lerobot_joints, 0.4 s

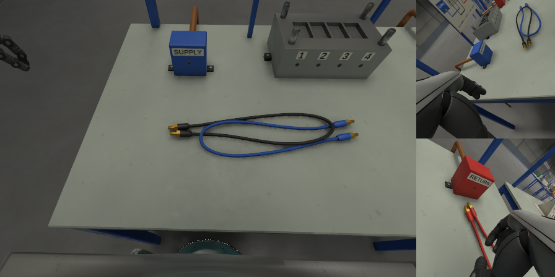R joints 117 96 -106 90 61 -63 49, 441 -669 75, 0 -1 -100, 67 -74 1, 12, tips 17 27 106, 17 66 108, 6 43 74. L joints 39 69 5 101 97 -96 -31, 450 420 165, 0 0 -100, -65 76 0, 96, tips 15 12 123, 21 -104 125, 4 -107 125. Torso joints 232. Base. Head 1 59. Camera 167 1 420, 52 1 -86, 2 -100 0
{"right_j1.pos": 116.9, "right_j2.pos": 96.5, "right_j3.pos": -105.8, "right_j4.pos": 90.5, "right_j5.pos": 60.9, "right_j6.pos": -63.3, "right_j7.pos": 48.6, "right_grip.pos": 13, "right_thumb_x.pos": 17.4, "right_thumb_y.pos": 27.0, "right_thumb_z.pos": 106.4, "right_index_x.pos": 17.4, "right_index_y.pos": 65.6, "right_index_z.pos": 108.1, "right_middle_x.pos": 5.7, "right_middle_y.pos": 43.0, "right_middle_z.pos": 74.5, "left_j1.pos": 39.4, "left_j2.pos": 68.8, "left_j3.pos": 5.3, "left_j4.pos": 100.8, "left_j5.pos": 97.5, "left_j6.pos": -96.0, "left_j7.pos": -31.0, "left_grip.pos": 100, "left_thumb_x.pos": 15.3, "left_thumb_y.pos": 12.3, "left_thumb_z.pos": 123.0, "left_index_x.pos": 21.3, "left_index_y.pos": -103.7, "left_index_z.pos": 124.9, "left_middle_x.pos": 3.9, "left_middle_y.pos": -106.8, "left_middle_z.pos": 124.7, "t1.pos": 232.5, "forward.pos": 0.0, "left.pos": 0.0, "turn_left.pos": 0.0, "pan.pos": 1.1, "tilt.pos": 59.0}

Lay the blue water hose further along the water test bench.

{"right_j1.pos": 113.7, "right_j2.pos": 96.7, "right_j3.pos": -103.6, "right_j4.pos": 108.6, "right_j5.pos": 56.4, "right_j6.pos": -69.6, "right_j7.pos": 61.5, "right_grip.pos": 12, "right_thumb_x.pos": 17.4, "right_thumb_y.pos": 28.0, "right_thumb_z.pos": 106.4, "right_index_x.pos": 17.9, "right_index_y.pos": 65.2, "right_index_z.pos": 107.7, "right_middle_x.pos": 5.7, "right_middle_y.pos": 44.0, "right_middle_z.pos": 74.5, "left_j1.pos": 39.4, "left_j2.pos": 68.8, "left_j3.pos": 5.2, "left_j4.pos": 100.8, "left_j5.pos": 97.5, "left_j6.pos": -95.9, "left_j7.pos": -31.0, "left_grip.pos": 100, "left_thumb_x.pos": 15.2, "left_thumb_y.pos": 12.0, "left_thumb_z.pos": 123.1, "left_index_x.pos": 21.4, "left_index_y.pos": -105.5, "left_index_z.pos": 124.3, "left_middle_x.pos": 3.8, "left_middle_y.pos": -106.6, "left_middle_z.pos": 124.7, "t1.pos": 232.4, "forward.pos": 0.1, "left.pos": 0.0, "turn_left.pos": 0.0, "pan.pos": 1.1, "tilt.pos": 59.0}
